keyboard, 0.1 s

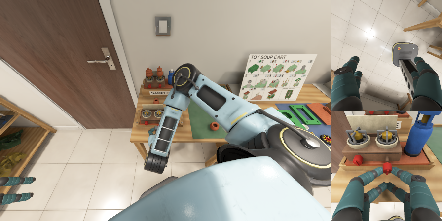R -38 551 277, 0 56 83, 100 0 0, 13, tips 19 -13 130, 19 16 131, -19 5 128, -19 -5 128. L -403 335 -19, 0 100 0, 88 0 47, 112, tips 19 66 131, 19 -66 131, -19 -66 131, -19 66 131. Base. Head -28 53. Camera 593, 0 80 61, 100 0 0

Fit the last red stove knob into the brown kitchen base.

R> x13
